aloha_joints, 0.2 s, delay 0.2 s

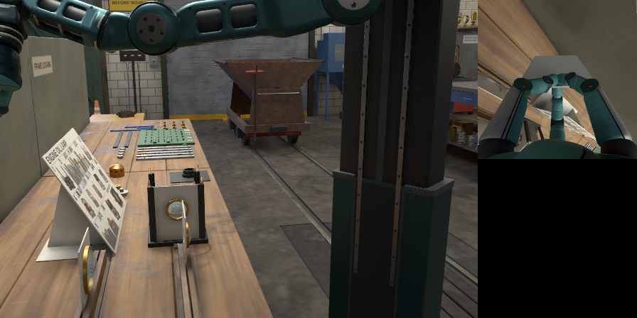R joints 49 75 35 32 -105 56, 567 -467 380, 32 -36 -88, -26 -92 29, 0, tips 0 -6 151, 5 3 151, -9 5 151. Torso joints 786. Base. Camera 840 472 517, -69 -68 -23, -70 72 -1
[0.848, 1.309, 0.614, 0.562, -1.833, 0.969, 0.00, 0.000, -0.006, 0.151, 0.005, 0.003, 0.151, -0.009, 0.005, 0.151, 0.786, 0.000, 0.000, 0.000]

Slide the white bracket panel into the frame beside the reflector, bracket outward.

[0.967, 1.370, 0.574, 0.208, -1.919, 0.324, 0.26, 0.000, 0.022, 0.131, -0.028, -0.016, 0.118, 0.026, -0.015, 0.120, 0.786, 0.000, 0.000, 0.000]
